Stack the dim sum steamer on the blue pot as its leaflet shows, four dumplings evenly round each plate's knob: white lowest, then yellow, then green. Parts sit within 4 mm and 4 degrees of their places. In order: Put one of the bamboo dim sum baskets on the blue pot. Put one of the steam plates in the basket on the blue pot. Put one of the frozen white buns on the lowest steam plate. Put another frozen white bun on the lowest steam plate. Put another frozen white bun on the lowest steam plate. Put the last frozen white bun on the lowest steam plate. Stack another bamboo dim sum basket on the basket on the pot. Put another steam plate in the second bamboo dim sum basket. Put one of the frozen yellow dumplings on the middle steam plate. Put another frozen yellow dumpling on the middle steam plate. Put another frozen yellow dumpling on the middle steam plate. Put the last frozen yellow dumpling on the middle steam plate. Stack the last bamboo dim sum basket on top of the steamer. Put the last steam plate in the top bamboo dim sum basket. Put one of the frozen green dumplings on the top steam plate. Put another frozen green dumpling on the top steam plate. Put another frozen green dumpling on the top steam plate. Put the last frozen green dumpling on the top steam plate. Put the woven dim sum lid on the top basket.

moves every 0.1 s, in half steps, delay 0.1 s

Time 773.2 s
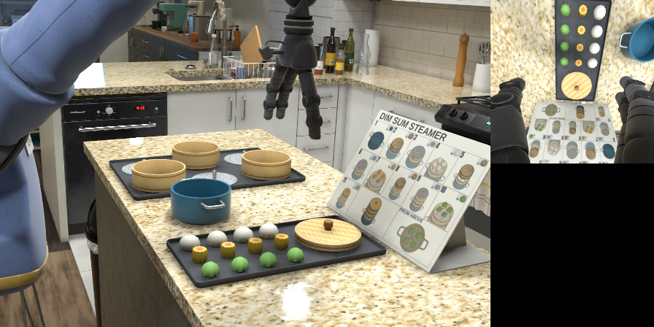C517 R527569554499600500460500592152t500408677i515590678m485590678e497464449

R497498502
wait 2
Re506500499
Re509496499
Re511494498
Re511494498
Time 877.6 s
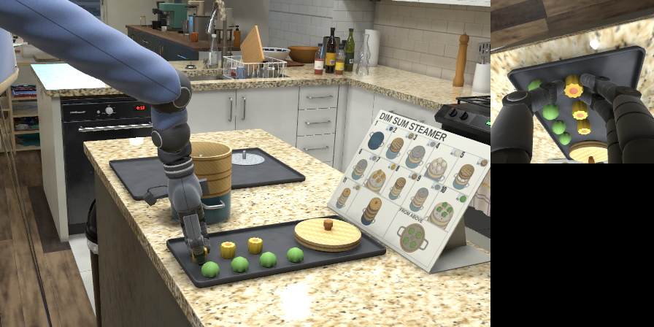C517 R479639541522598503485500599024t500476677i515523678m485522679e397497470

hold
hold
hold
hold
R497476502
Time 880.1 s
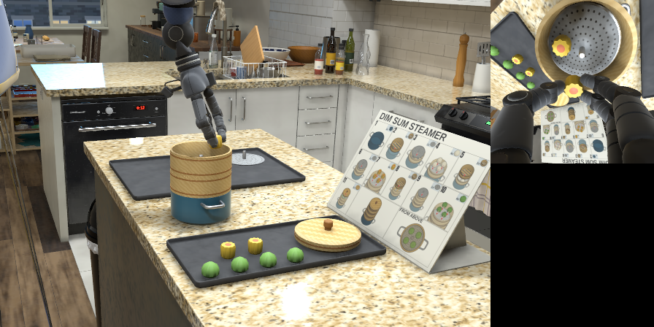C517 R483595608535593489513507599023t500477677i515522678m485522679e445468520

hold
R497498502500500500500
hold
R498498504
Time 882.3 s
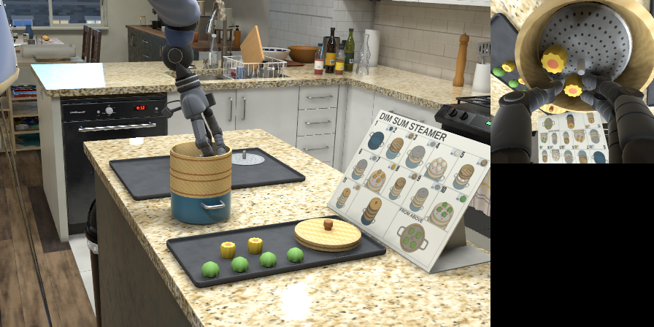C517 R483606608535593490513506599030t500473677i515526678m485526678e447476521

R495476503
R494454501e487474486
R495430491501496502500t500501500e472462468
R498424473500490504500t500499500i500501500m500501500e456466445
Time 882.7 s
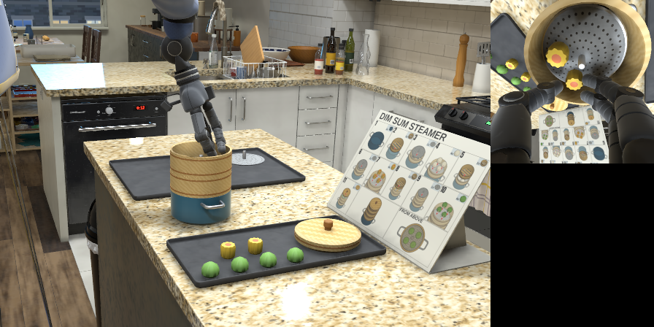C517 R482602607535593490512506599030t500473677i515526678m485526678e446473520

R505440441500484507500e435484413
R514468413500478507500e419504397
R518494397500476507500
R521506397500474507500
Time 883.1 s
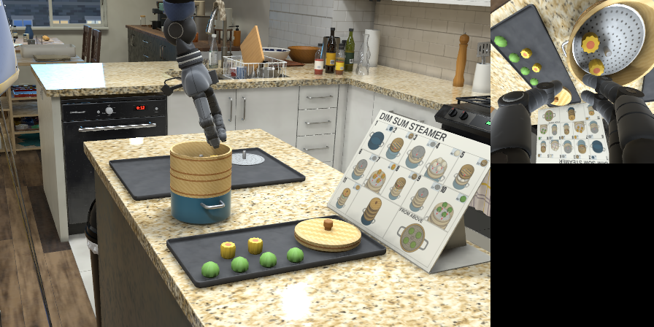C517 R485590593532595495498506600032t500472677i515526679m485526678e433468504

R521518402500472507500e418538411
R518528404500470507500e423536424
R515536408501470506500e427538434
R515544410503472505500e431552441
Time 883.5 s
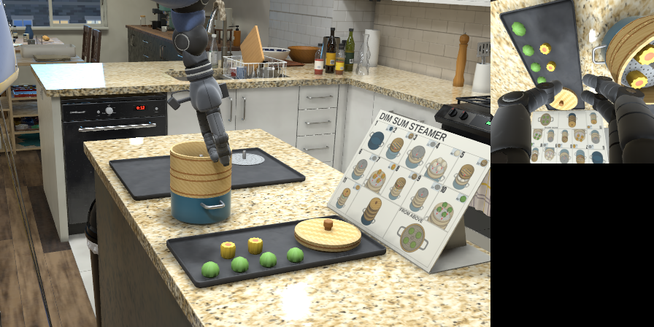C517 R490596572527596501477505597032t500472677i515526679m485526678e417475485

R514550417503472505500e441560451
R512556426502474503500e456554465
R510566438502476503500e471536478
R509576448501476502500
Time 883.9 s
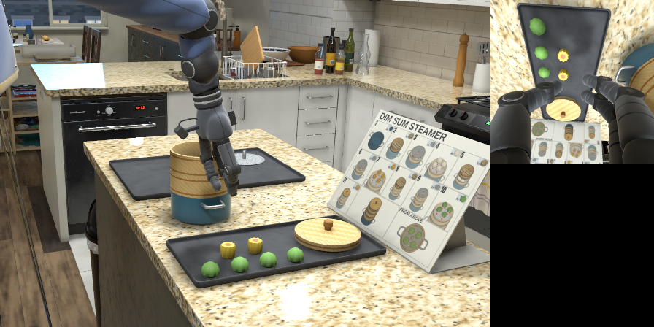C517 R493608555522597508458502591032t500472677i515526679m485526678e405485475

R505578465503478501500
R500574479503482501500
R498556492
R497540499e505528501
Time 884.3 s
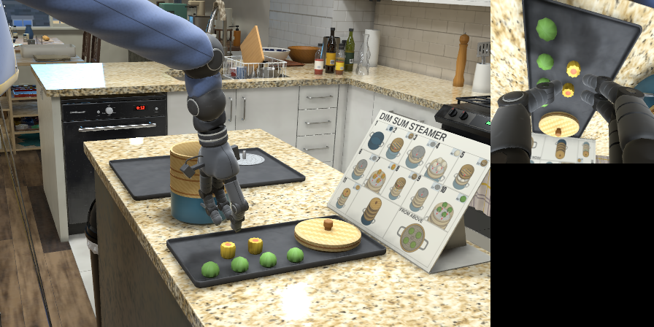C517 R495624548518598512445500584032t500472677i515526679m485526678e404491474

R498520501499500498500e502524499
Re499514498
hold
hold
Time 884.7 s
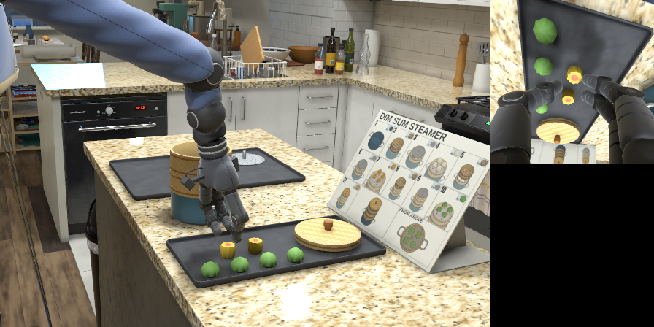C517 R495629548519597512445500583032t500472677i515526679m485526678e404495474

hold
R498512504
R498528504
R498536504
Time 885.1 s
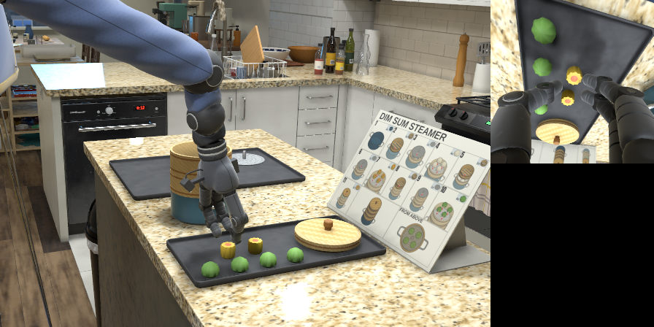C517 R495631548519598512445500584032t500472677i515526679m485526678e404495474

R498534504502498499500
R497528502
R497520502500500500500
R497508502
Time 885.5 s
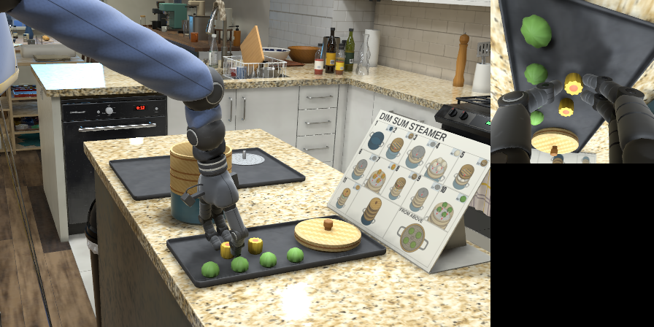C517 R495638548519597513444500583032t500472677i515526679m485526678e406498476

hold
hold
Rt500505500i500494500m500495500
hold
Rt500505500i500494499
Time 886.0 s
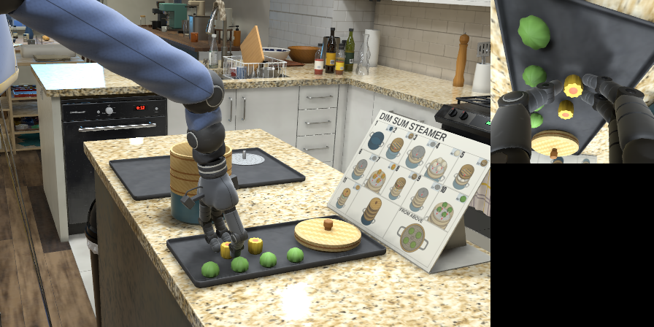C517 R495639548518597513445500583030t500473677i515525679m485526678e407499476

Rt500500499i500499499m500495500
Rt500502499i500498499m500499500
Rt500504499i500496499m500499500
Rt500505499m500500499
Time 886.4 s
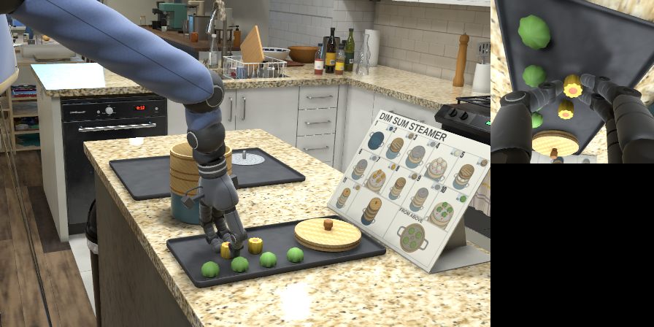C517 R495639548518597513445500583025t500475677i515522678m485521678e407499476

Rm500499499
Rm500498499
hold
hold
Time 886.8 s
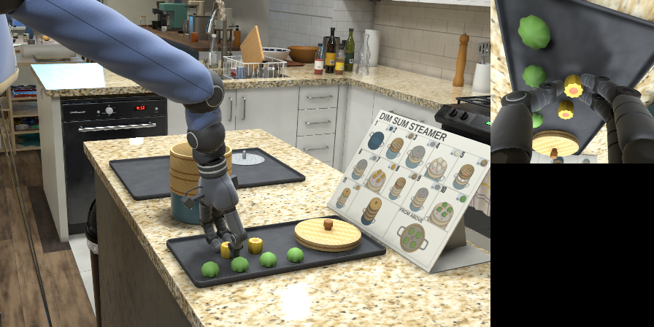C517 R495639548518597513445500583024t500476677i515522678m485522678e407499476

R496476500
R494452501500498500500
R494422506502492499500e480476486
R493406516502482499500e480470489
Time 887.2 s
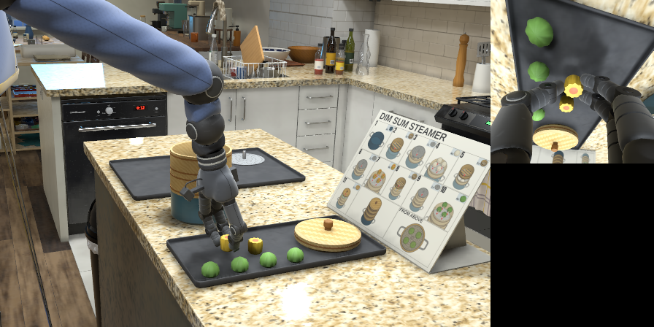C517 R494633548519597513444500583024t500476677i515522678m485522678e405498475

R491398528502476499500e482470490
R490402543502474499500e495476499
R488408558502472499500e501476502
R483416570502470499500e512472509
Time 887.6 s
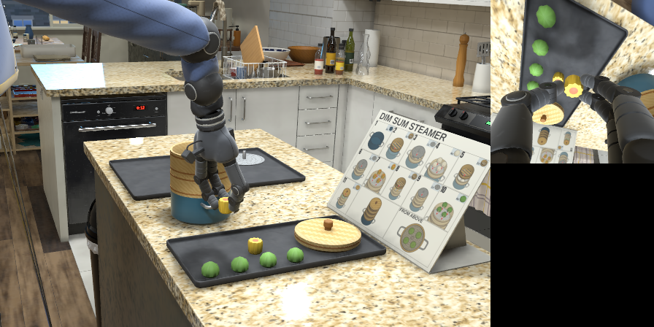C517 R493615553518597517432500573024t500476677i515522678m485522678e401491472

R482426580501470497500
R480434588502470496500
R477446595502468496500
R478450596502468496500
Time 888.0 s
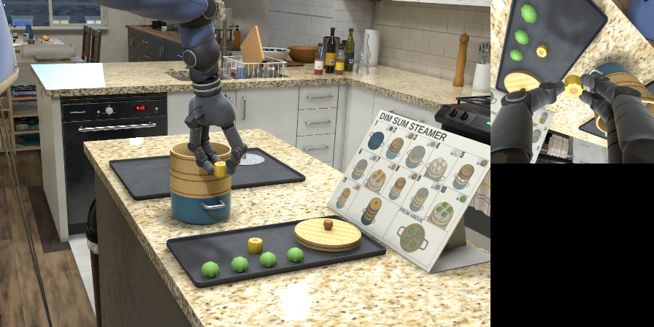C517 R489598572516596523416501555024t500476677i515522678m485522678e404486474

R478458601504470495500e538482529
R476466602504470495500e538480529
R476474605504470495500e543486533
R476480605504472495500e545490537
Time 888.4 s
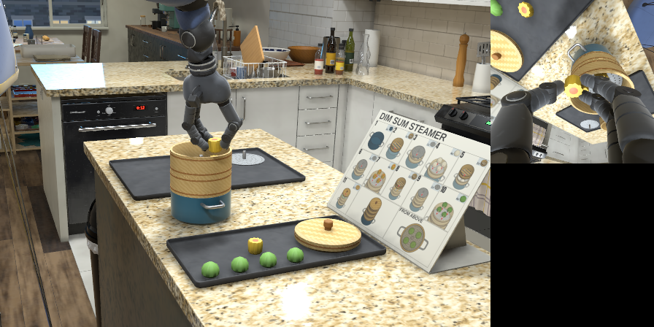C517 R484590593514595528406504535024t500476677i515522678m485522678e412482480

R474490606504474495500e548498539
R475498600504476495500e548500542
R480516581504480495500
R486536555504486495500
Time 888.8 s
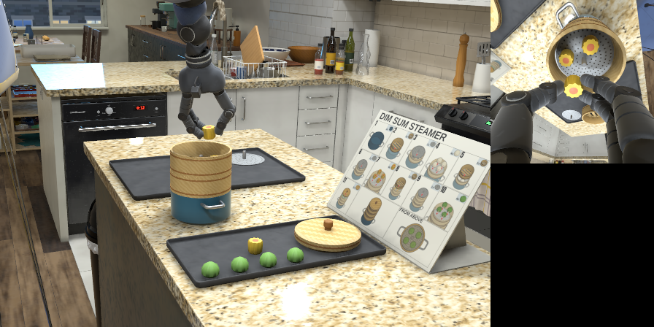C517 R479589614512594532402507517024t500476677i515522678m485522678e423479490

R490538527
R495530507
R497516499
hold
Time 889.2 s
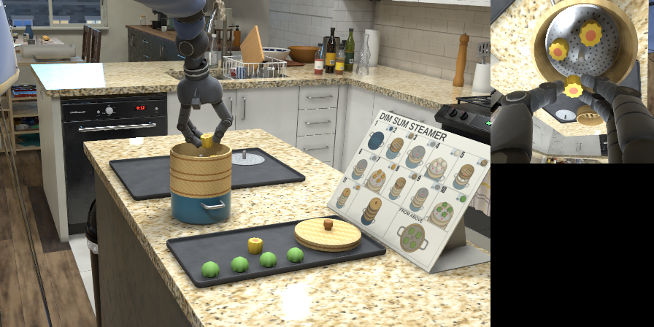C517 R478597619512593534401508513024t500476677i515522678m485522678e427483494

R497498502
hold
R497500502
R498510504
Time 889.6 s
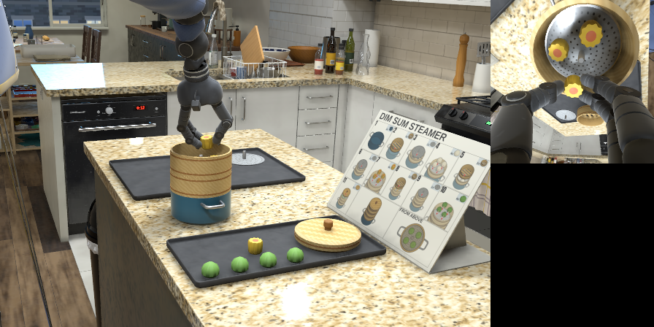C517 R478597619512593534401508513024t500476677i515522678m485522678e427484494

R500522504
R499530503
R498530504e507512508
R497524502
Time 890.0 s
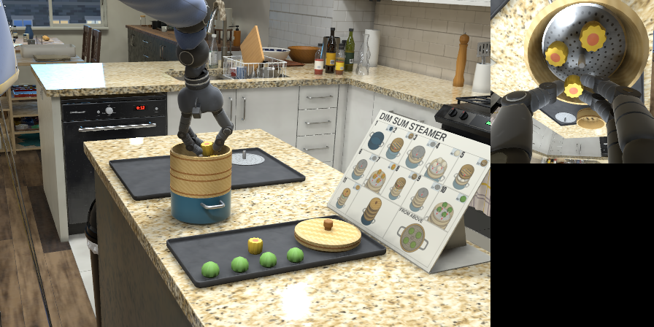C517 R478603619512593534401508513024t500476677i515522678m485522678e428486495

R498514504
R496508500
Rt500502499i500497499
R498498501t500501500i500499500m500499500
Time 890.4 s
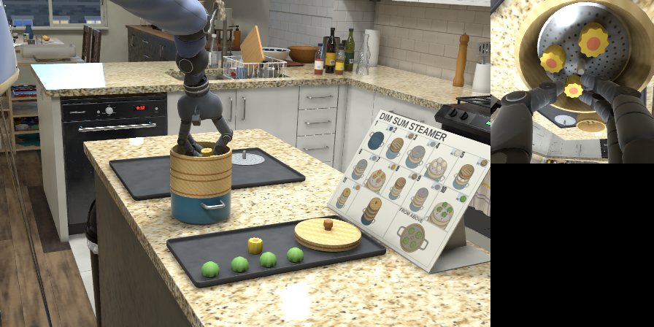C517 R478606620512593534401508513024t500476677i515522678m485522678e429487496

Rt500499500i500501500m500501500
Rt500498500i500502500m500503500
Rt500497500i500503500m500503500
hold
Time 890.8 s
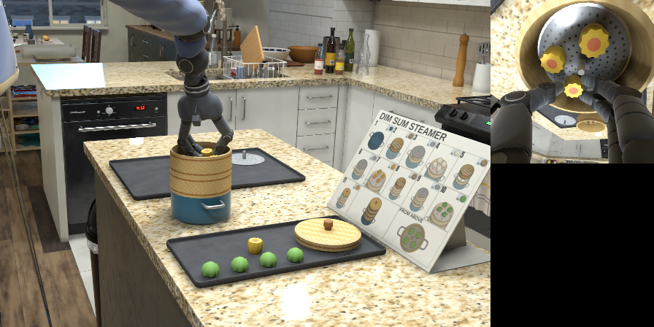C517 R478606620512593534401508513027t500474677i515524679m485524678e429488496

Rt500499500
hold
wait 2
R496474500
R497448495498500501500
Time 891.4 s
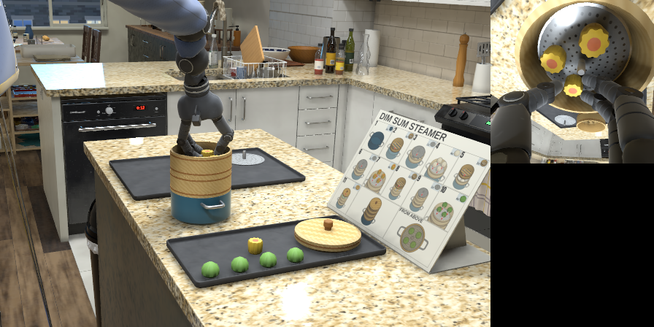C517 R478606619512593534401508513030t500473677i515525679m485525678e429487496

R502424483496496500500i500501500
R511416468496490500500e477458484
R527436440494486501500
R541468416492484502500
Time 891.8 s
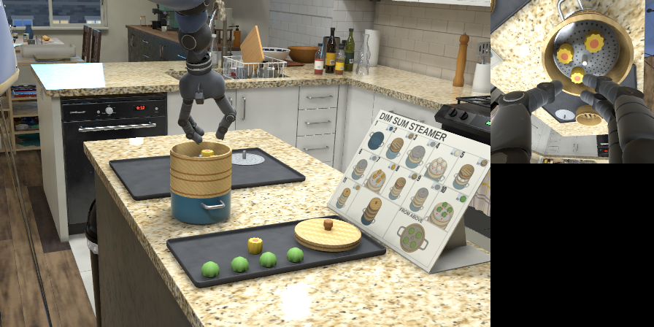C517 R479593615511594533401508509031t500473677i515526679m485525678e426481493

R549498402490482503500
R551516401489480502500e485498486
R548526404489480502500e494502494
R546532408489478502500e498502497
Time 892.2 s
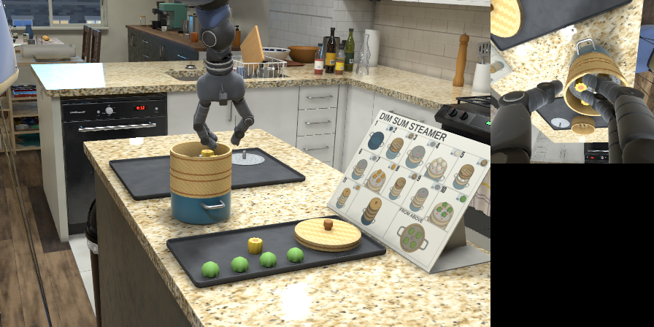C517 R491592593505596528400507494031t500473677i515526679m485525678e420479488

R545540411491478501500e504504502
R544546412491480501500
R542552413490480503500
R540560418490480503500
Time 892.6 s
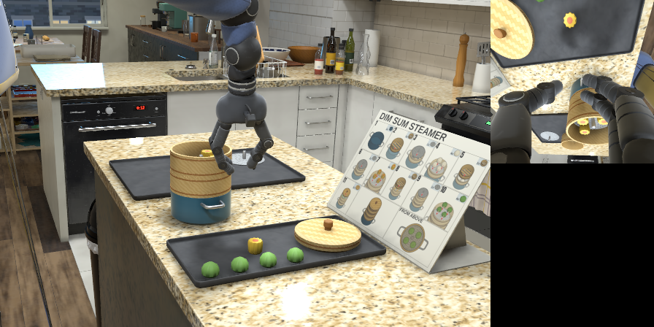C517 R501601574499597523403505478031t500473677i515526679m485525678e421480488

R537570425492480502500
R532576432492482502500e532520527
R525576451493484500500e534528531
R515572470495488499500e525552523
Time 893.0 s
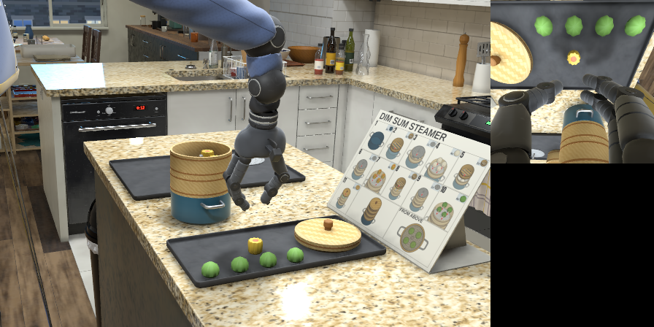C517 R509617558494598518407501464031t500473677i515526679m485525678e426484493

R502558487496494500500e518552515
R496540498497498499500e512534509
R499514503
R497506502
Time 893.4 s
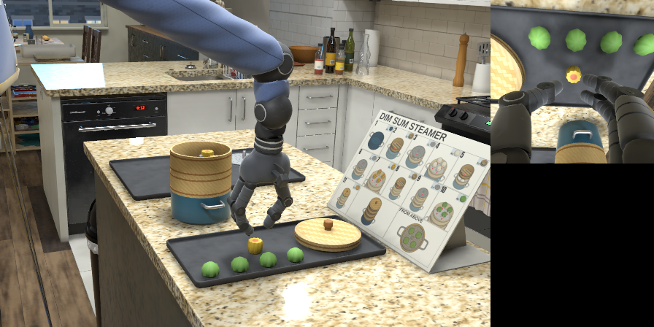C517 R511628555492598516408499460031t500473677i515526679m485525678e430491496

hold
hold
R497512502
R497528502
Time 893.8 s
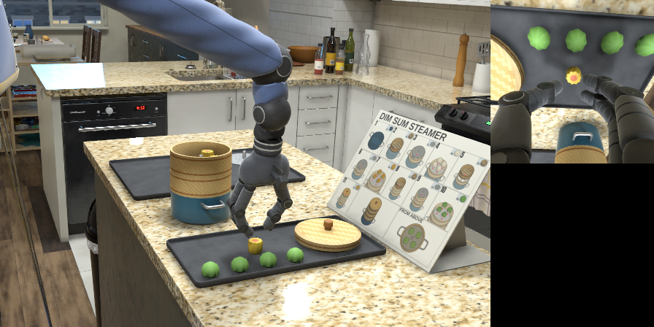C517 R511629555493599516408500460031t500473677i515526679m485525678e430492496

R497538502
R498534504
R498528504
R497518502
